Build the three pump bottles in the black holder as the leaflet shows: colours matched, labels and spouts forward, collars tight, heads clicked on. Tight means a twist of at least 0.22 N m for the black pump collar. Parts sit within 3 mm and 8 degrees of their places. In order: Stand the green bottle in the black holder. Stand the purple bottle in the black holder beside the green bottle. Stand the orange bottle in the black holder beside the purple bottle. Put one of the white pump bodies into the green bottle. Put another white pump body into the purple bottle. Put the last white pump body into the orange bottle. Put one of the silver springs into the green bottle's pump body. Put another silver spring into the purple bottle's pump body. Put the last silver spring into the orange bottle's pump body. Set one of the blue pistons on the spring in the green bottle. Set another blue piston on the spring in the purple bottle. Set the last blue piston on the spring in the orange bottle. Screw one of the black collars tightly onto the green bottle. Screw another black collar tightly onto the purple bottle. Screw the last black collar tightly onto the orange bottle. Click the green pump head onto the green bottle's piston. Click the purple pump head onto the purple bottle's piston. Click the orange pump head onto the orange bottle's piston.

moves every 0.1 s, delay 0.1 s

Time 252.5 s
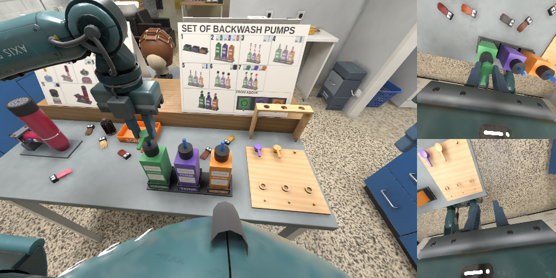C546 R594556297500600500599500485029e634532243 L463568317500600501600500491026e392527297 E505546

hold
L499509500
L499505500
L500503500
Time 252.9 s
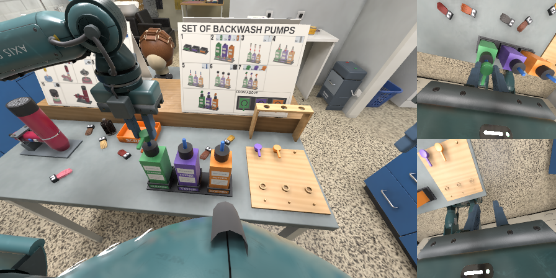C546 R594556297500600500599500485029e634532243 L463568317501600500600499491026e392527297 E505546

L500500500
hold
hold
R493507507500499500515 L499500500500500501518
R485516515 L499498500
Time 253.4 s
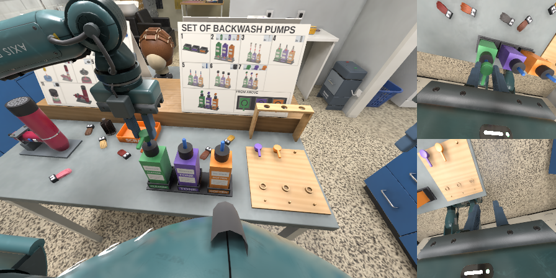C546 R594555297500600500599500485029e634532242 L463568317501600500600499491026e392527297 E505546

R478524523500499500500 L498489501
R474528527 L495480500
R473529529500499500500 L480481498500499500500e487492485
R472530529 L464487497
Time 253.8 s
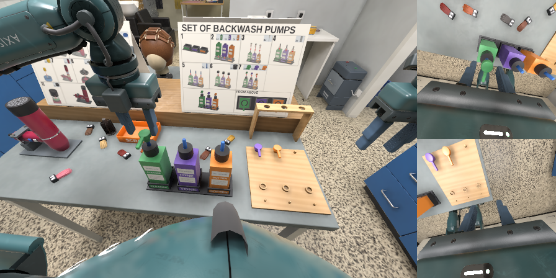C546 R586564306500600500599500486044e632533252 L462563317500600500600500491044e392525297 E505546

R471529529501499500500 L455492496500498500500
R471530529501498500500 L454494495
R472530529 L453494495500499500500
R472530529501499500500e480507532 L453494495500498500500
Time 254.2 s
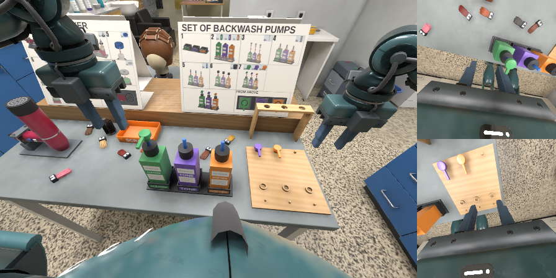C546 R574577318500600499599500488044e626535267 L445559315500600500600500493044e381527284 E505546

R472530530501499500500e478508532 L454495496
R472529530501499500500e477508530 L458495496500498501500
R472530529 L468496497
R472529529501499500500 L479497498
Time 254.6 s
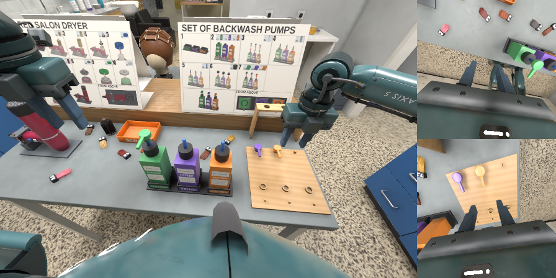C546 R563588329500600499599500489044e617539281 L428557314501600500600499495044e372531269 E505546

R473529529501498500500 L489498500
R475527528 L496500500
R480521522
R486514515
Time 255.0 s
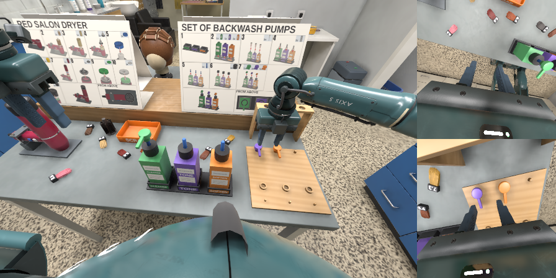C546 R550602343500600500600500491044e604544292 L420555313500600500600500496044e371532266 E505546

R494507507
hold
hold
hold
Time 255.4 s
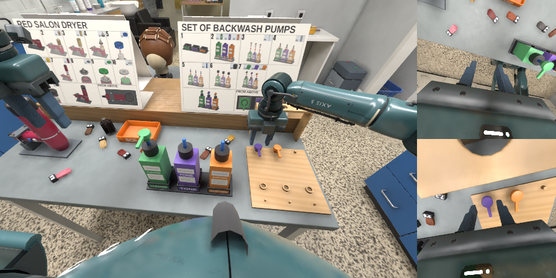C546 R547606347500600500600500491044e600546295 L420555313500600500600500496044e371532266 E505546

R501507501
R502513502
R502515501
R501513501500501500500
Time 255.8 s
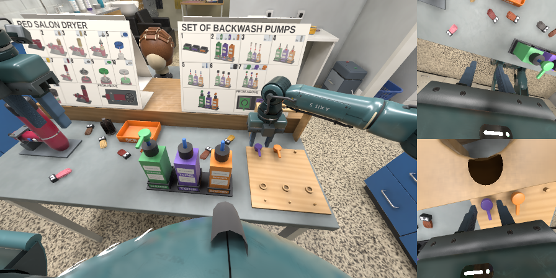C546 R547609347500600500600500491044e600547295 L420555313500600500600500496044e371532266 E505546

R500509500
R500505500
hold
hold
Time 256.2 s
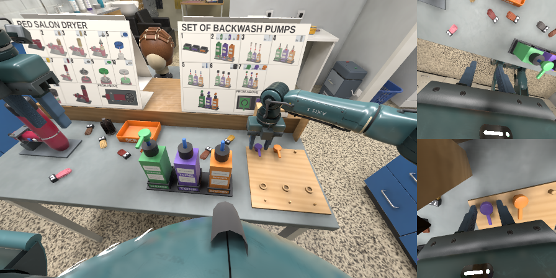C546 R547613348500600500600500490044e599549295 L420555313500600500600500496044e371532266 E505546

R500500500500500500466
hold
hold
hold
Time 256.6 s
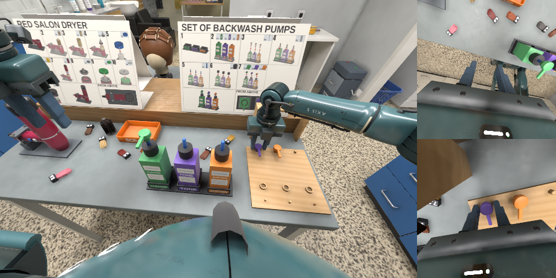C546 R547613348500600500600500490029e599549295 L420555313500600500600500496044e371532266 E505546

R500500500
hold
R500498500
R500489500
R499477499
R493469496
